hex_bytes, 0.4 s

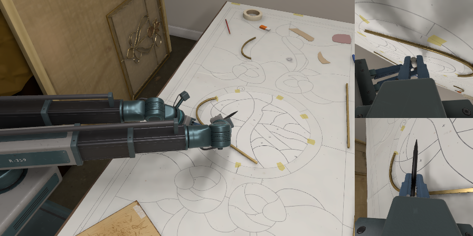R 163 816 817, 16 57 80, 47 67 -57, 9. L 110 824 784, 76 61 22, -56 44 71, 10. Camera 881, 0 70 72, 100 0 0

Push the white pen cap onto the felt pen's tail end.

800800800800800800FFF7A7806851800800800FFF
